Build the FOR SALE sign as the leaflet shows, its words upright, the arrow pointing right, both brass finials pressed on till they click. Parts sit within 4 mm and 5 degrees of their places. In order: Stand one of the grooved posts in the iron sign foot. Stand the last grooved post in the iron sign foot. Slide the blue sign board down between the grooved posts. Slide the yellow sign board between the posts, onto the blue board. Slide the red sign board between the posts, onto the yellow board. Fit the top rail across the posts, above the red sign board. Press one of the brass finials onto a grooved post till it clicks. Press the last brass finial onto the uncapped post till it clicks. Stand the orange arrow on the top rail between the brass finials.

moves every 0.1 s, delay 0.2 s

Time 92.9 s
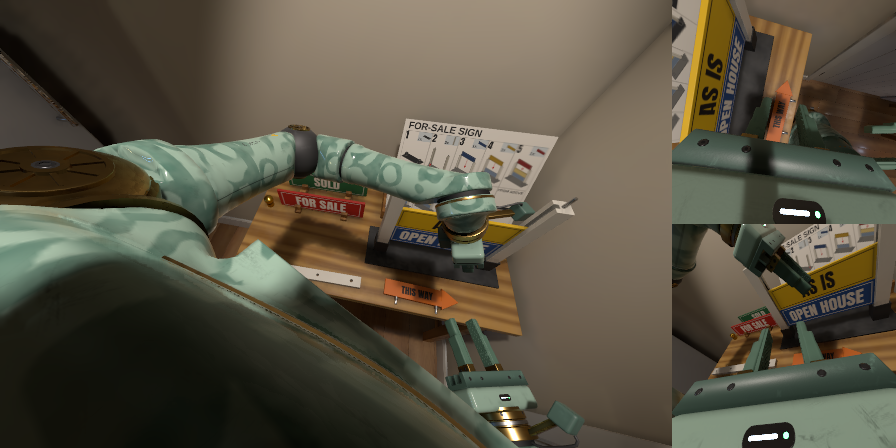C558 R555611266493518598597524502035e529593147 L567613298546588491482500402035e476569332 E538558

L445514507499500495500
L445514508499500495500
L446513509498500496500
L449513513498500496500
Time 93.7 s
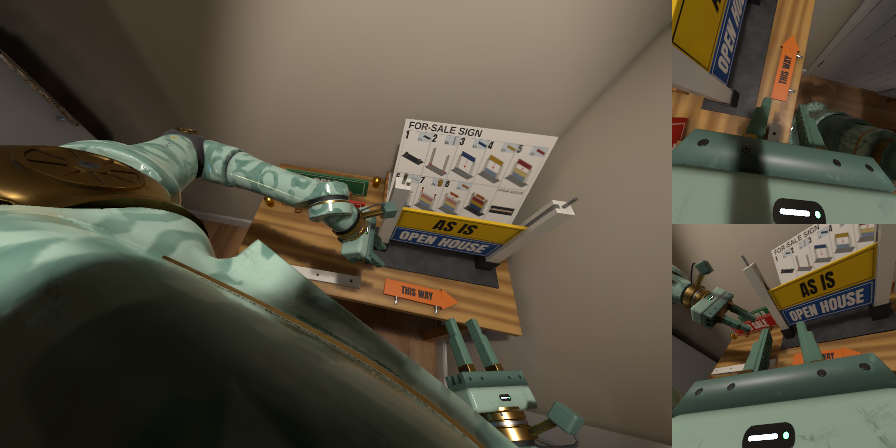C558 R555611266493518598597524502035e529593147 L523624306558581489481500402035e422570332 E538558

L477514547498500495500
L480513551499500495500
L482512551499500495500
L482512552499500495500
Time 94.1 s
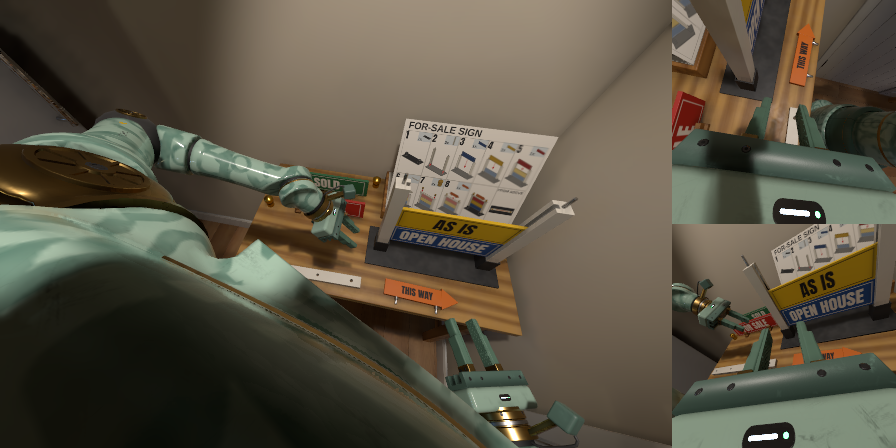C558 R555611266493518598597524502035e529593147 L509630323564576487480499402035e408559329 E538558

L483512551499500495500
L483512551499500495500
L483511550499500495500
L483511548499500495500
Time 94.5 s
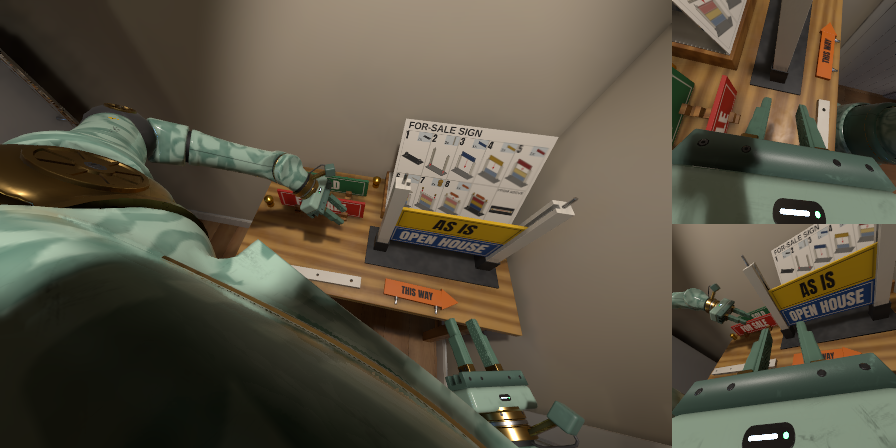C558 R555611266493518598597524502035e529593147 L502635343568572486481500402035e407558329 E538558

L485510544500500496500
L488508535500500497500
L492506524500500498500
L496503513
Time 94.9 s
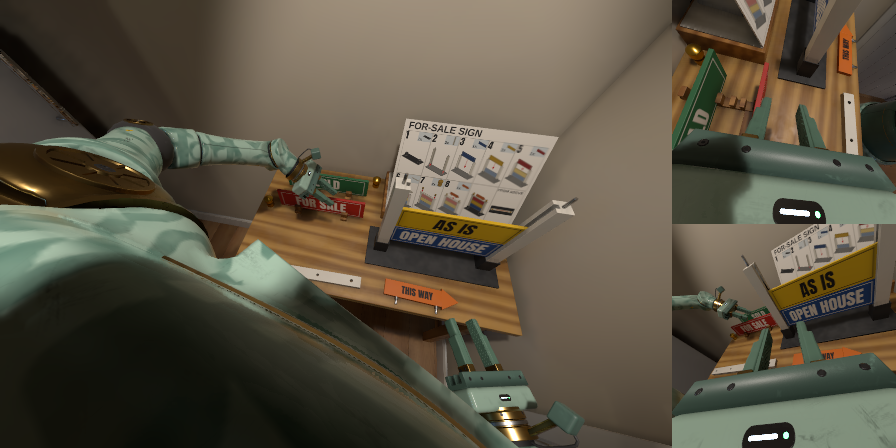C558 R555611266493518598597524502035e529593147 L495639363573566485481499402035e412565329 E538558

hold
hold
hold
hold
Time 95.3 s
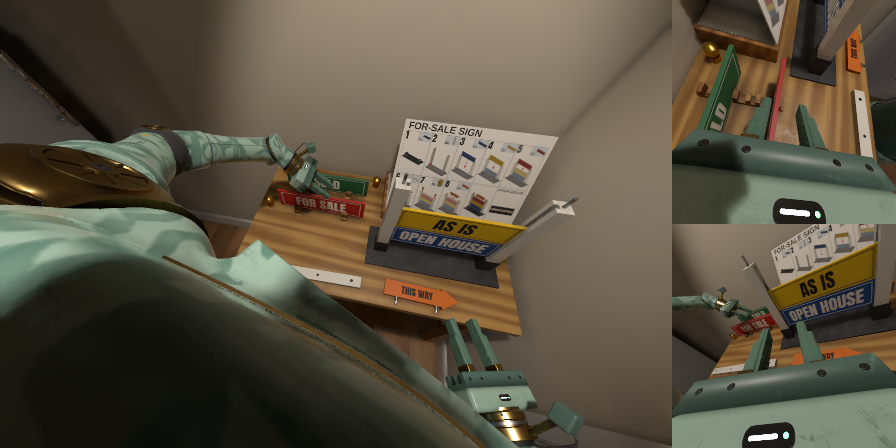C558 R555611266493518598597524502035e529593147 L492641372575564485481500402035e416568330 E538558

L504509501501500499500
L508517502501499499500
L509521502
L508519503501499500500
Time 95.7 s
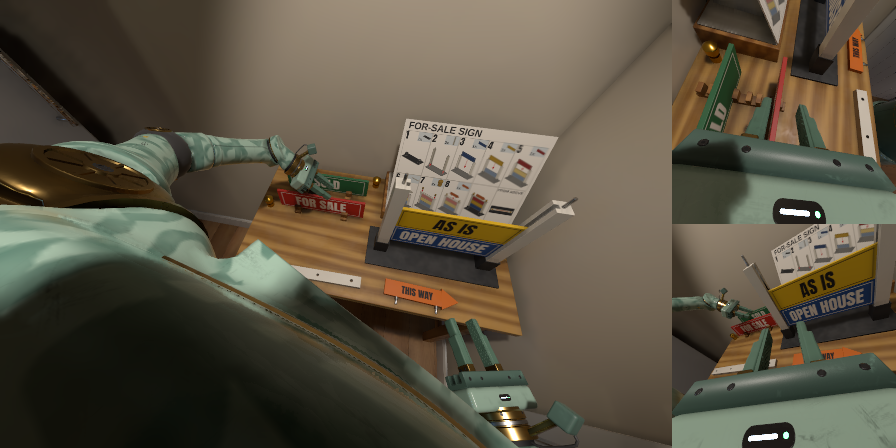C558 R555611266493518598597524502035e529593147 L493644372575564486481501402035e417568330 E538558

L506517502
L503515501501499500500
L501514500
L500512500
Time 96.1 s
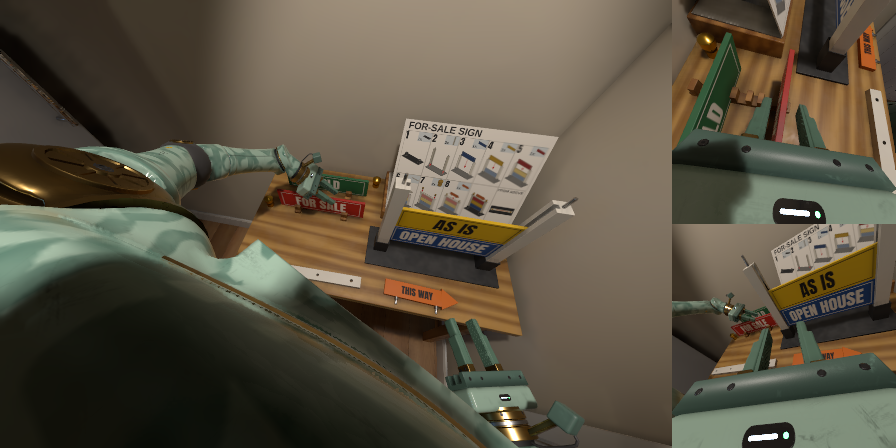C558 R555611266493518598597524502035e529593147 L496652373576564487482501402035e424575329 E538558

L500507500
hold
hold
L500500499500500500464
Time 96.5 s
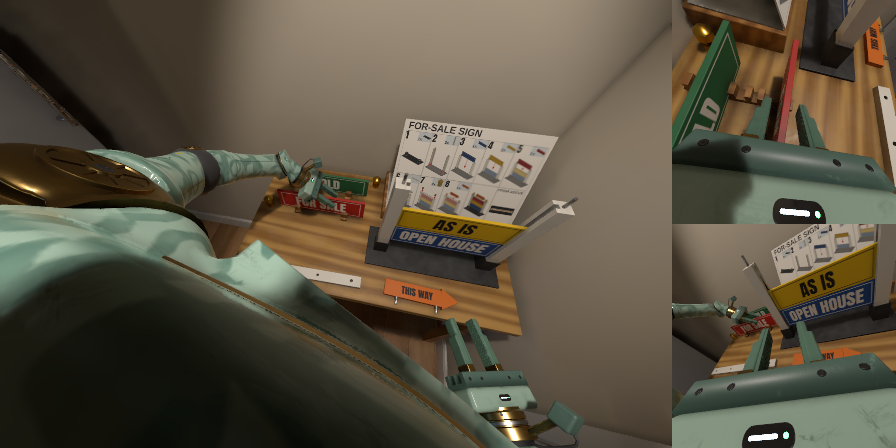C558 R555611266493518598597524502035e529593147 L496656373576564488483502402035e427578328 E538558

hold
L500500500
hold
hold
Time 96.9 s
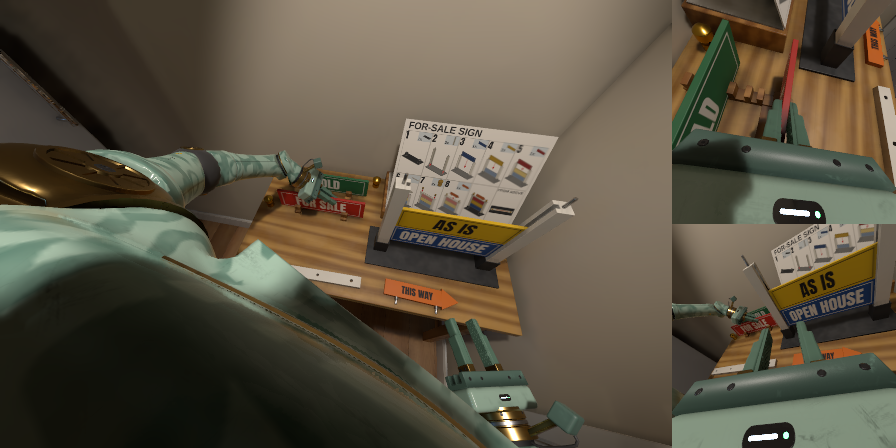C558 R555611266493518598597524502035e529593147 L496656373576564488483502402008e427578328 E538558

hold
L500488501
L500475501
L499463500
L499456500
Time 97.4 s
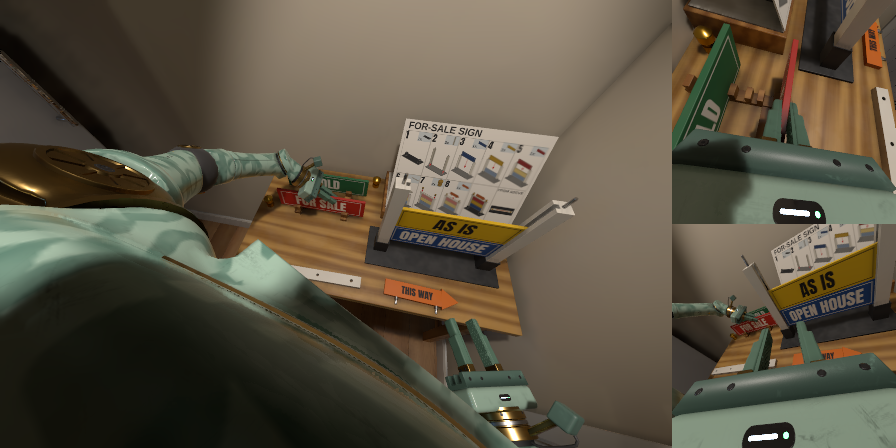C558 R555611266493518598597524502035e529593147 L496653373576564488483501402008e426577328 E538558

L499452500
L500451499
L501450496
L503449494
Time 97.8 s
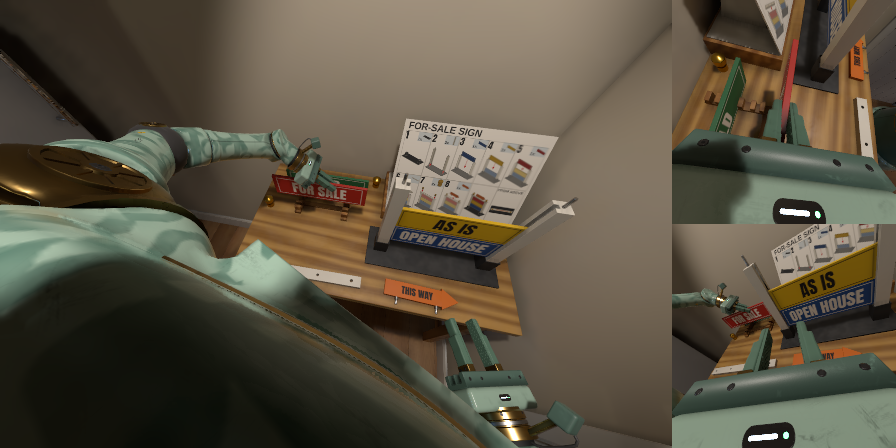C558 R555611266493518598597524502035e529593147 L496635373576564488483502401008e416566330 E538558

L514452490
L526457484500501500500
L536463481e505487507
L541467480
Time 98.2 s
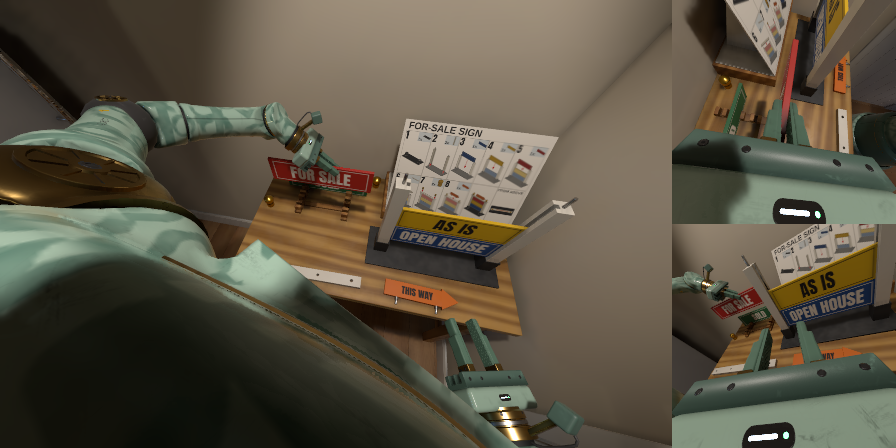C558 R555611266493518598597523502035e529593147 L500615370576564488483502402008e408555331 E538558

L543470479500500500500
L543472479
L543471479
L543471479
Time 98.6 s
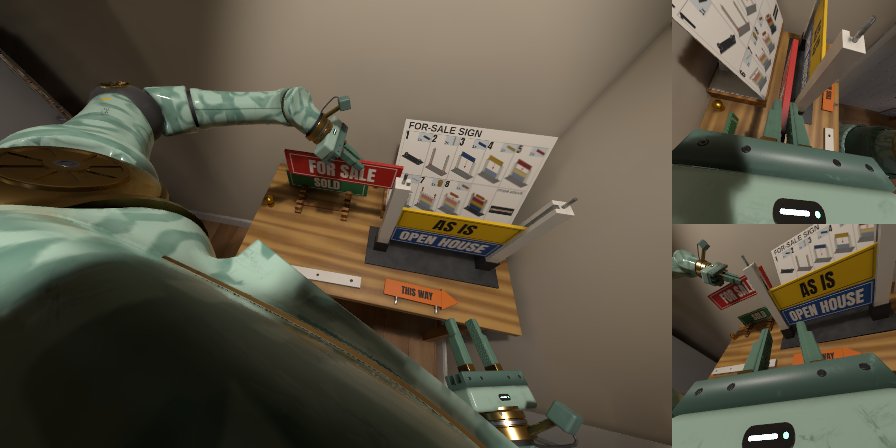C558 R555611266493518598597524502035e529593147 L517602361576564487482502402008e412552334 E538558

L543472478
L543472479501500500500
L543472479
L543471479
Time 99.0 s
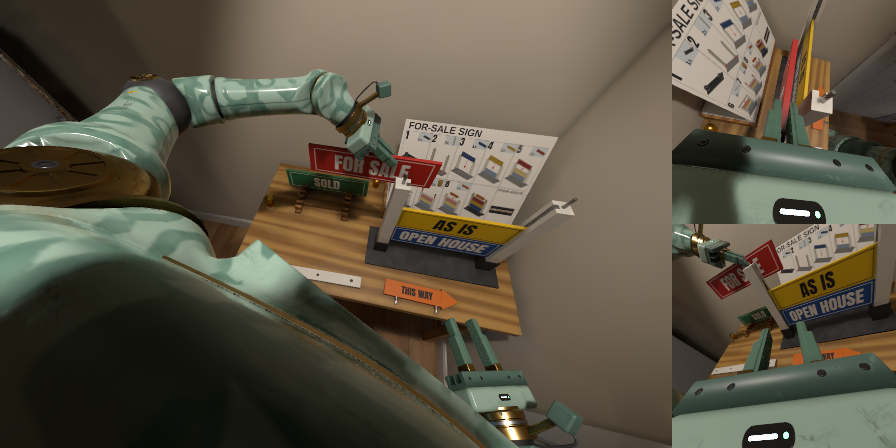C558 R555611266493518598597524502035e529593147 L535591353576564487482501402008e422552339 E538558

L544471479
L543472479e542487509
L543472479e543487506
L543471479500501500500e545487503
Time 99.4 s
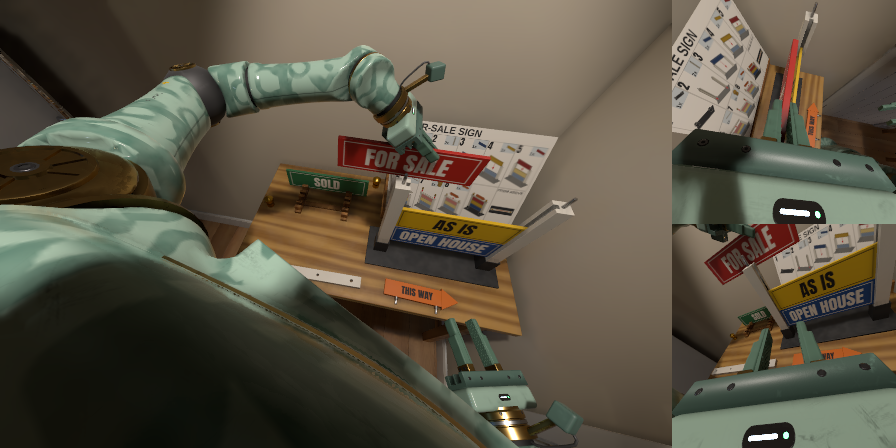C558 R555611266493518598597524502035e529593147 L553579344575564487481502402008e438550344 E538558

L543471479
L543472479
L543474478
L543478478501500500500
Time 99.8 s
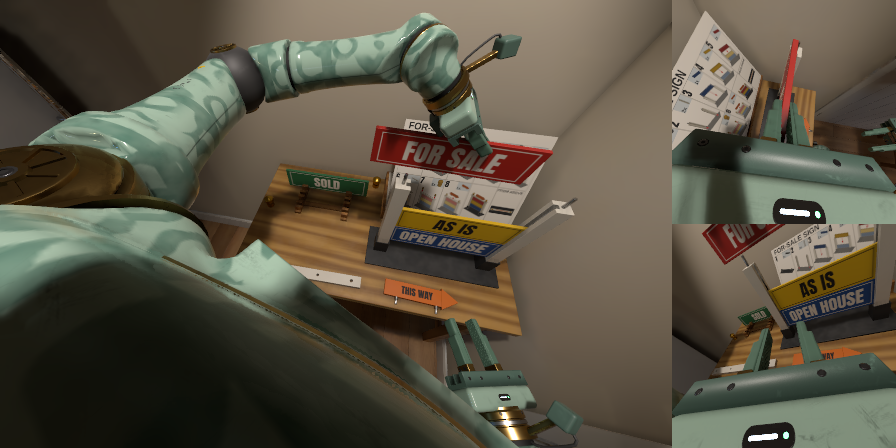C558 R555611266493518598597524502035e529593147 L571567335575565486480501402008e456544345 E538558

L537493482
L528509486
L515520492
L504521497
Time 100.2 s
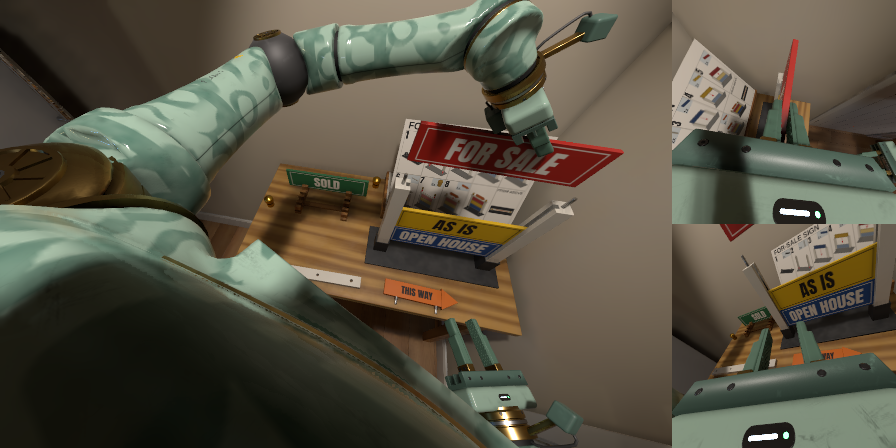C558 R555611266493518598597524502035e528593147 L587561328575565486480502402008e475539342 E538558

L499513500
hold
L499500500500500501500
hold
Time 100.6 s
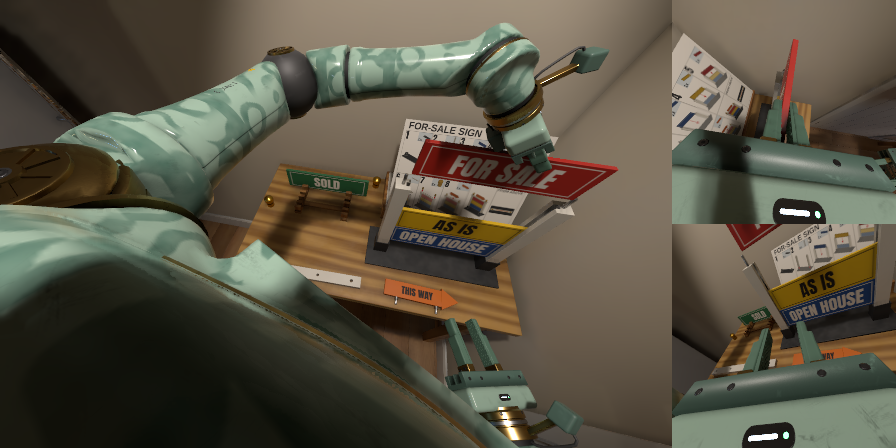C558 R555611266493518598597524502035e529593147 L591568326575565486480502402008e478543340 E538558

hold
L500506501499500499500
L500514502
L500517502498499499500
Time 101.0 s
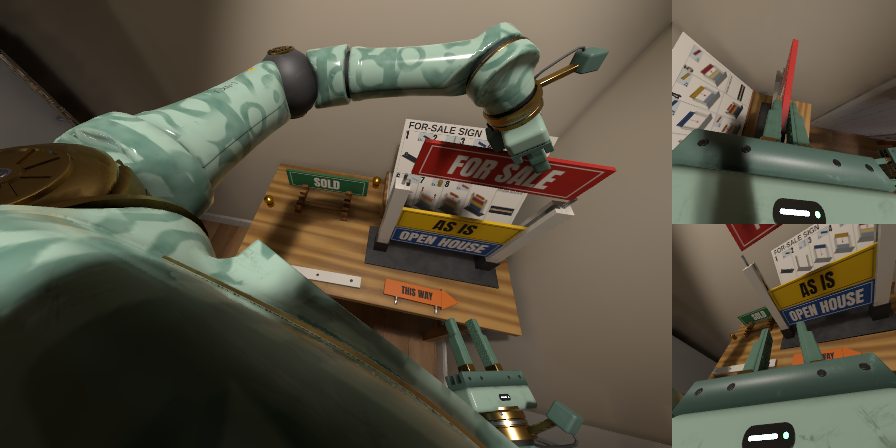C558 R555611266493518598597524502035e529593147 L591569326575565486480502402008e478543340 E538558

L500514502
L500511501
L500509500
L500509499
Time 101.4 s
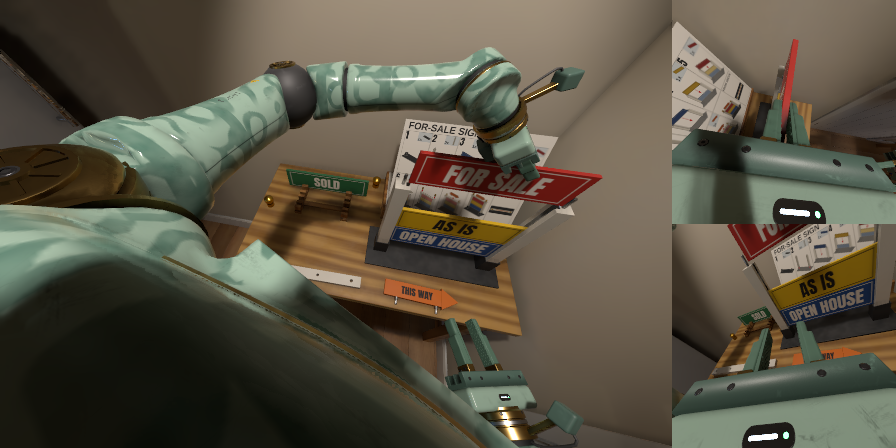C558 R555611266493518598597524502035e529593147 L591575327576564485481500402008e478547340 E538558

L499508499
L499505500
hold
hold
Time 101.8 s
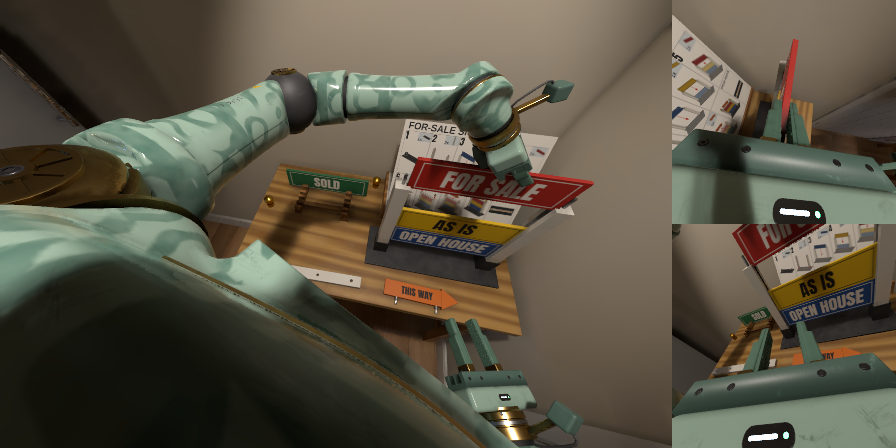C558 R555611266493518598597524502035e529593147 L591579327576564485481500402008e477550340 E538558

hold
hold
hold
L500498499
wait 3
L500511499
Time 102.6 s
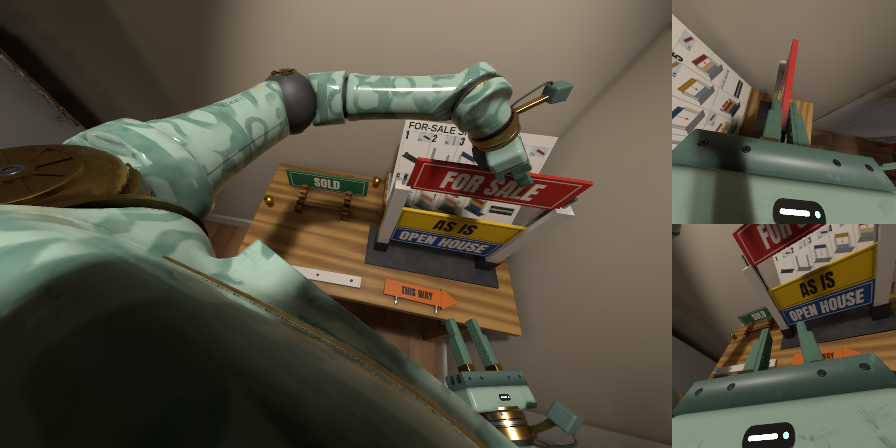C558 R555611266493518598597524502035e529593147 L591579327576564485481500402008e477550340 E538558

L500523499
L500533499
L499536499
L499531499
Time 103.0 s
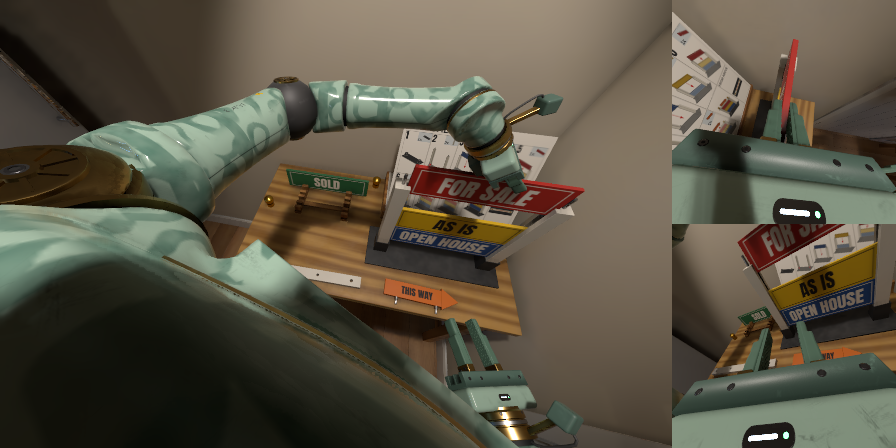C558 R555611266493518598597524502035e529593147 L591585327576564486481500402008e478552339 E538558

L499521500
L500514500500500500500
L499511499
L500506499
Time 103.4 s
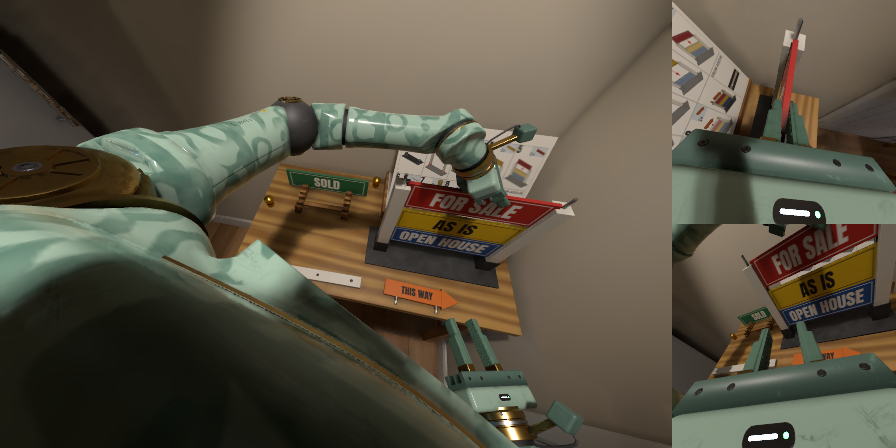C558 R555611266493518598597524502035e529593147 L591597327576564485481500402008e477559337 E538558

hold
hold
hold
L499499500500500500528
hold
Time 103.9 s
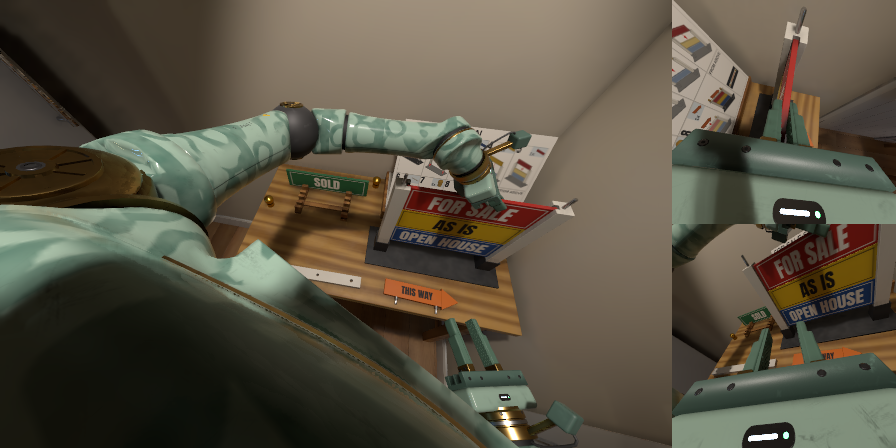C558 R555611266493518598597524502035e529593147 L591599327576564485481500402008e477561336 E538558

hold
hold
hold
hold
hold
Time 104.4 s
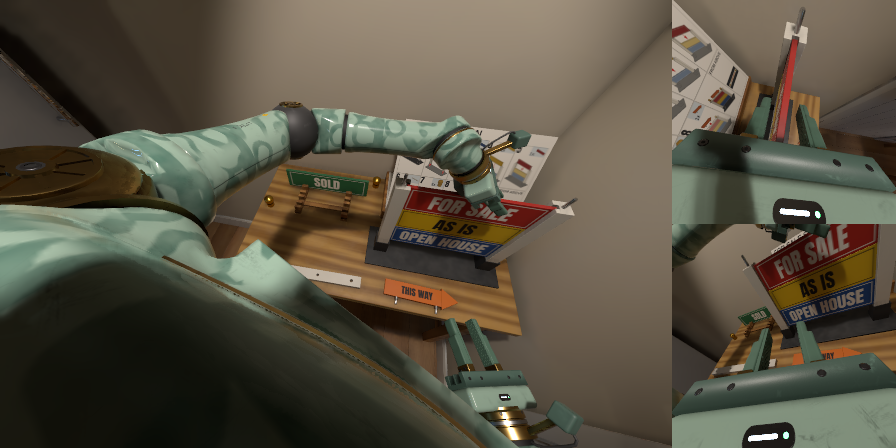C558 R555611266493518598597524502035e529593147 L591599327576564485481500402036e477561336 E538558

hold
L500488500
L500476499
L499468493
L497468485
L493477469
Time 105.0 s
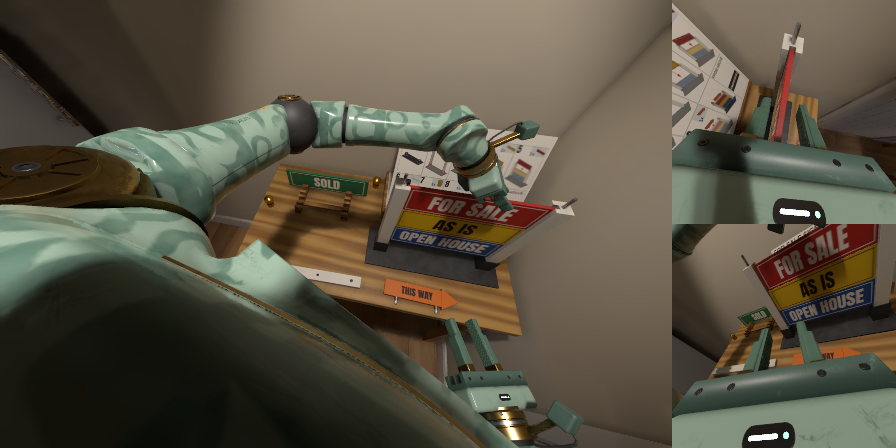C558 R555611266493518598597524502035e529593147 L591593326576564485481500402036e477558337 E538558

L490488455
L487494446
L484495446
L477496448
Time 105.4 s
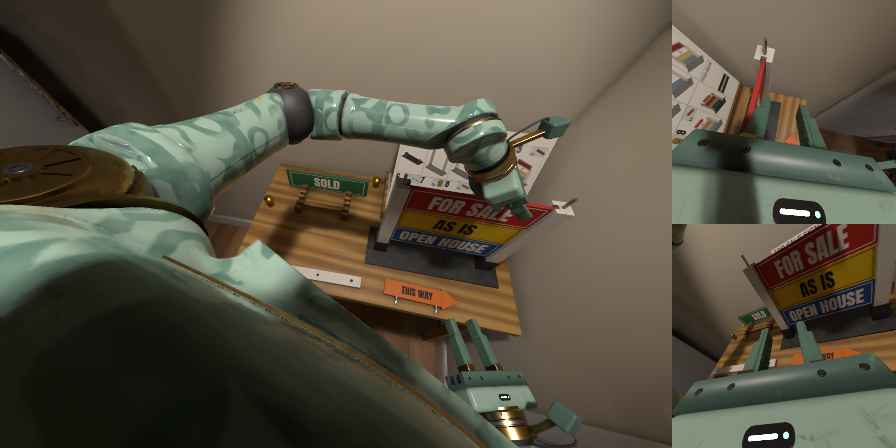C558 R555611266493518598597524502035e529593147 L588585312576564485481500402036e477554339 E538558

L472497453499500499500
L467498460
L466499467e492502503
L472499476
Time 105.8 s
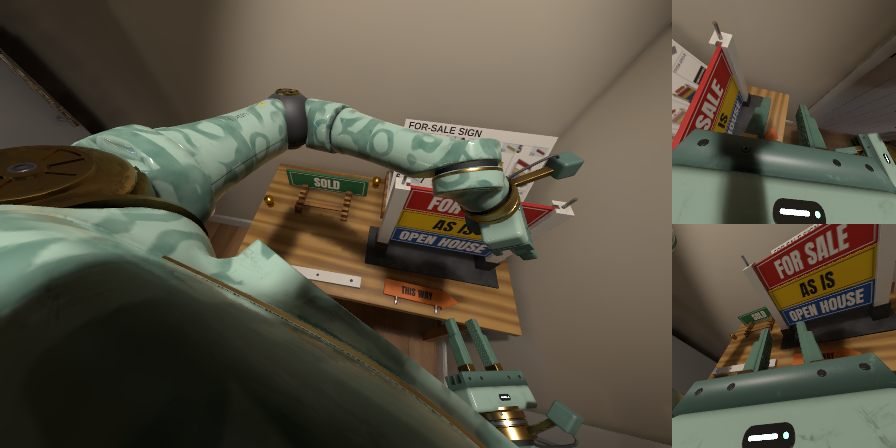C558 R555611266493518598597524502035e529593147 L578584291576563485481500402036e477556338 E538558

L481500484
L490500491
L496500497
hold
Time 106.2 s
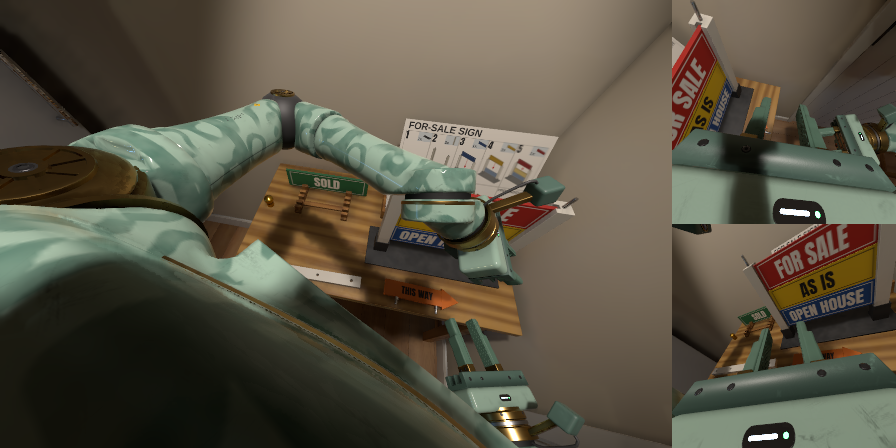C558 R555611266493518598597524502035e529593147 L569583283576563485481500402036e474557339 E538558

hold
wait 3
L499501499
L499502499499501500500e497507498
L498503499497501501500e494512497
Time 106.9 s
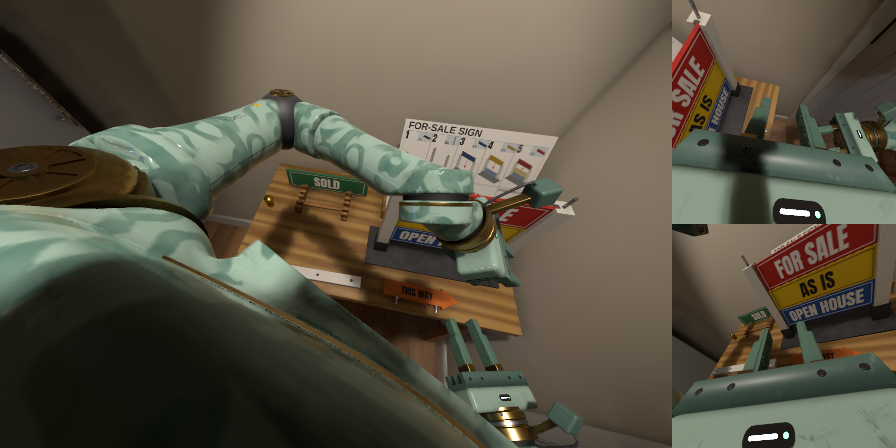C558 R555611266493518598597524502035e529593147 L568583282576563485481499402036e474557339 E538558

L497504500496502501500e491517496
L496506500495502500500e488521495
L495508501494502500500e485525494
L493510502494503500500e481527491
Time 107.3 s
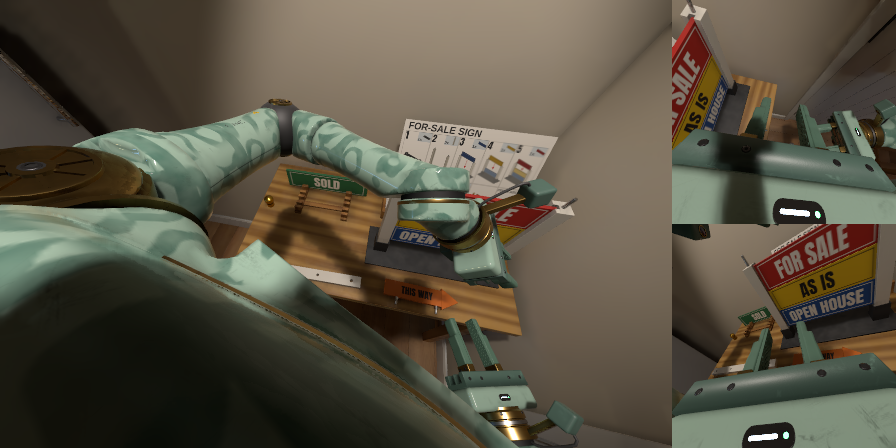C558 R555611266493518598597524502035e529593147 L567585282575564482480497402036e471562338 E538558

L492512503493503500500e478530488
L490514505492502499500e474532486
L488517508492502499500e470533483
L485519511492502498500e467532480
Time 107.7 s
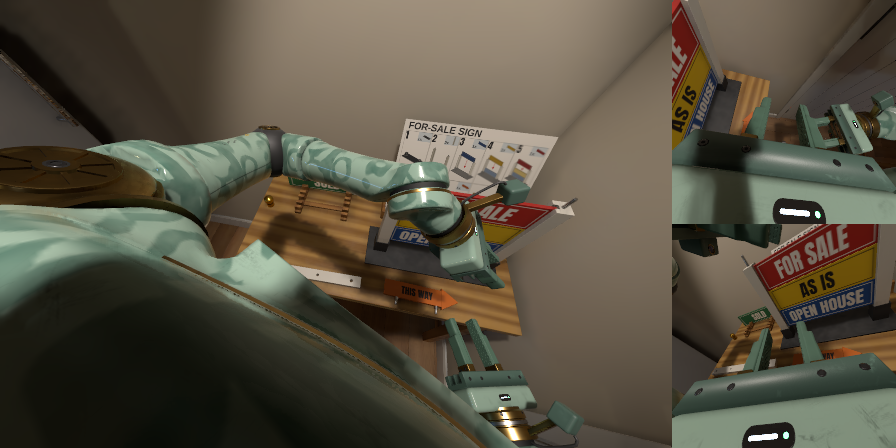C558 R555611266493518598597524502035e529593147 L564589282574561473475487404036e464573334 E538558

L482522513493501498500e463531476
L478525515493499498500e460529473
L475528516494498498500e457525471
L470532518495498497500e454521469
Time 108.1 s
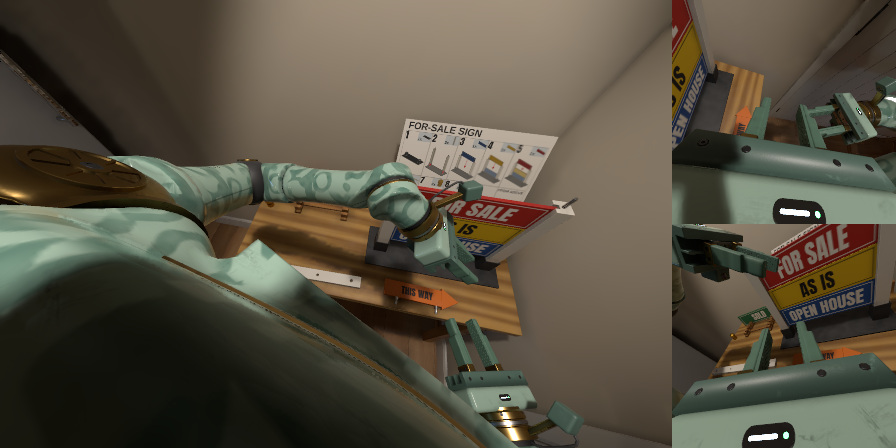C558 R555611266493518598597524502035e529593147 L558597287575556465473477407036e450586326 E538558

L466534519497497498500e453516467
L461536520498496498500e452510466
L456537519499496499500e452504466
L451538518501495500500e452498466
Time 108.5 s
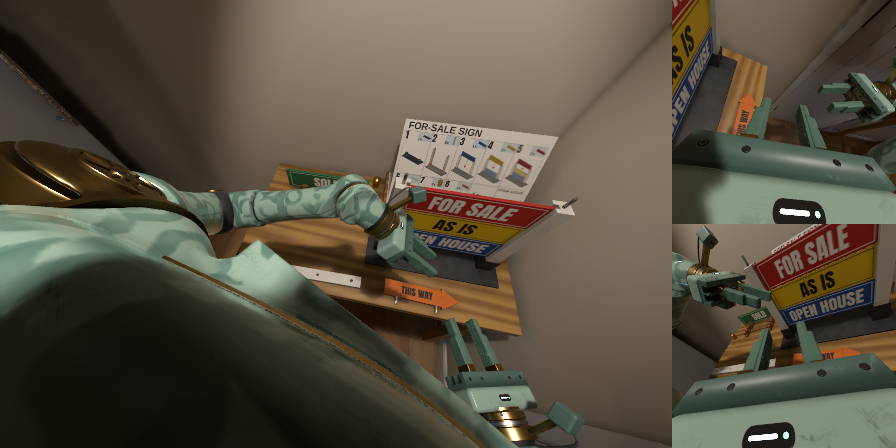C558 R555611266493518598597524502035e529593147 L546610294578551463475471408036e432595313 E538558

L448536516503495501500e454493467
L445534515505496502500e457488470
L443532513506497503500e460484472
L443530512506497503500e462480475
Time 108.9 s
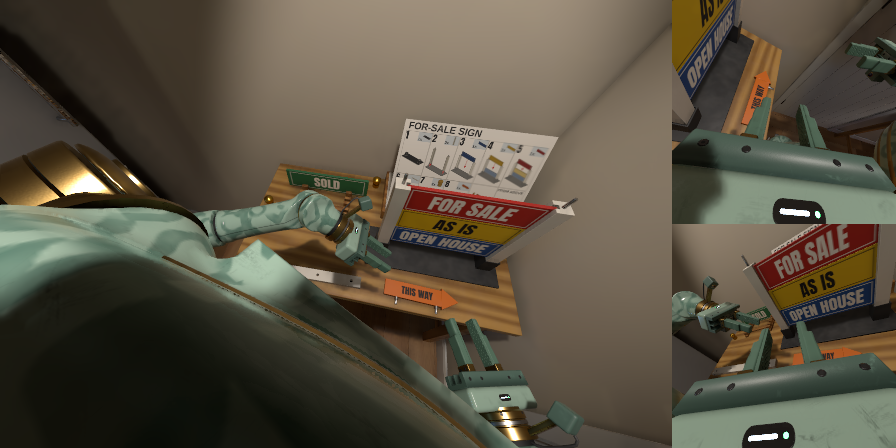C558 R555611266493518598597524502035e529593147 L529623301580550468480472406036e412594299 E538558

L443526510507498504500e466477478
L444522509508499505500e469476481
L447517507508500505500e473475485
L452514506508501505500e477476488
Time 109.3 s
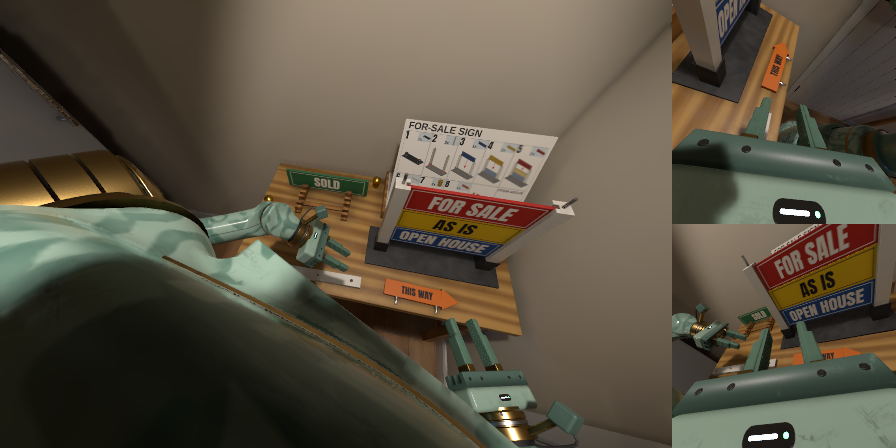C558 R555611266493518598597524502035e529593147 L502637307579556477486480403036e396586288 E538558

L456511506507501505500
L461508505507502504500
L465506504506502504500
L470505503505502504500
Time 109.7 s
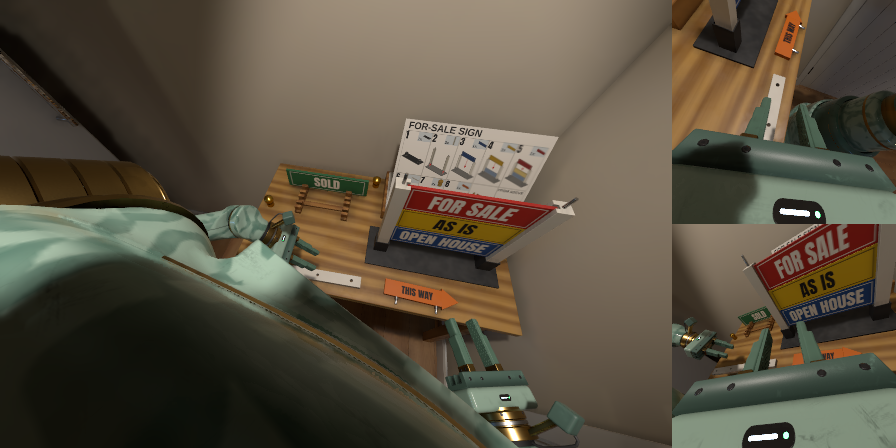C558 R555611266493518598597524502035e529593147 L481643310575564484487491401036e386576283 E538558

L476503503504502503500
L482502502504502502500
L488501501503501502500e496491501
L494500500
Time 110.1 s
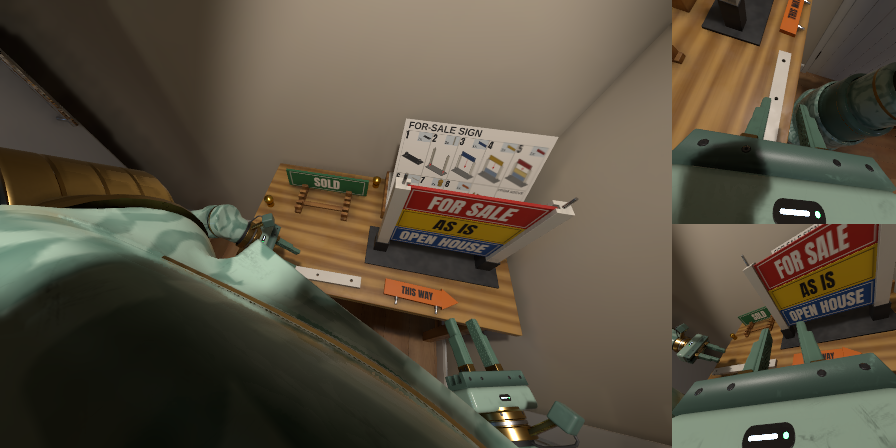C558 R555611266493518598597524502035e529593147 L468645312571569487484498401036e381568280 E538558

hold
hold
L500500500
hold
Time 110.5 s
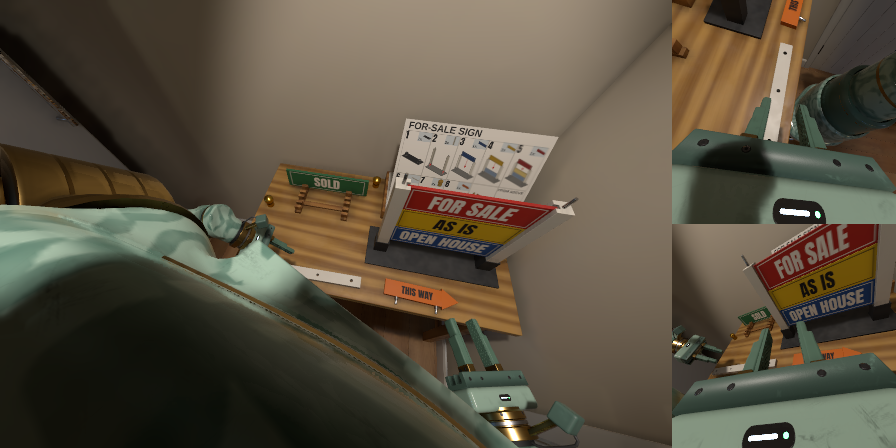C558 R555611266493518598597524502035e529593147 L465646312570571488483500401036e380566280 E538558

L501502500500500500523
L503512501
L506523501
L508533501
L509539502
L508538502501499500500
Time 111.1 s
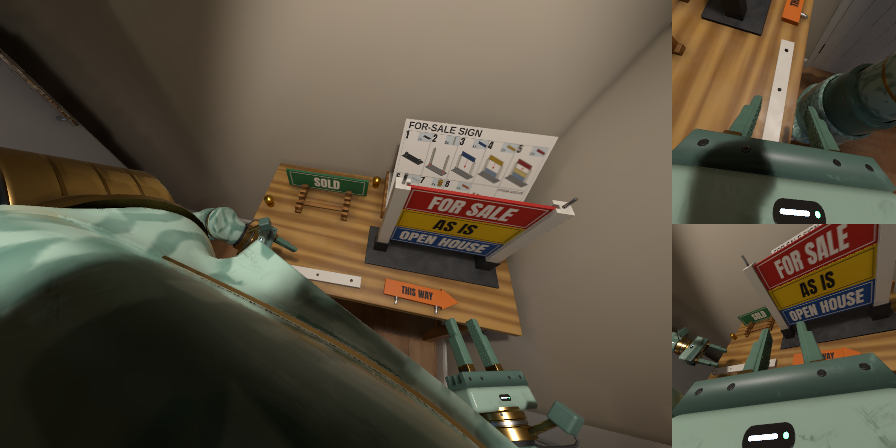C558 R555611266493518598597524502035e529593147 L466651313570571488483500401059e382570281 E538558

L507533501
L504525500
L502519500
L501515501
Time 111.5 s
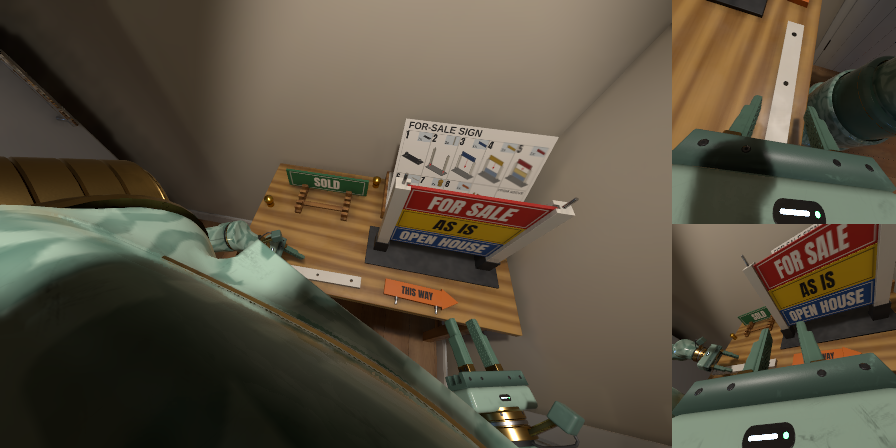C558 R555611266493518598597524502035e529593147 L469664313570570489484500401059e390582280 E538558

L500514500
L500508500
hold
hold
